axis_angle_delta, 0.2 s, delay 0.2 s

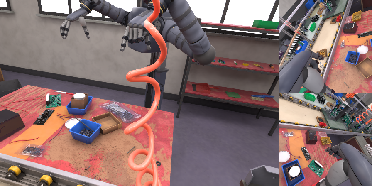R 530 90 1180, 0 0 -100, 100 0 0, 96, tips 15 -12 123, 21 106 124, 4 106 125, -13 107 122, -28 104 102. L 401 471 1201, 0 0 -100, -100 0 0, 72, tips 15 12 123, 15 -105 124, 6 -43 75, -10 -40 67, -21 -39 61. Camera 733 1003 1330, -50 -73 -45, -84 53 8

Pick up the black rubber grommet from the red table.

right position: 0.0 0.0 0.0; gripper: 7.4; index: -0.5 0.0 0.0; middle: 0.2 -6.2 -4.1; ring: 0.2 -6.3 -3.2; little: 0.6 -5.6 -0.6
left position: 0.0 0.0 0.0; gripper: 7.2; thumb: 0.0 0.0 0.0; index: 0.0 0.0 0.1; middle: 0.0 0.0 0.1; ring: 0.0 0.0 0.0; little: 0.0 0.0 -0.1
